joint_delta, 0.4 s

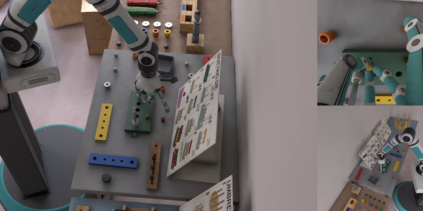R joints 25 33 116 0 32 142, 484 -199 53, 0 0 -100, -98 -22 0, 8, tips 0 -12 147, 89 -29 145, 7 9 146, -7 9 146, -92 -30 144. Torso joints 686. Base. Camera 191 -1216 1346, 19 59 -79, 95 -31 0

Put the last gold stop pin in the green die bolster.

R500515498500487500492t500510494i501500499m494493495r506492495l500500500 B500500500
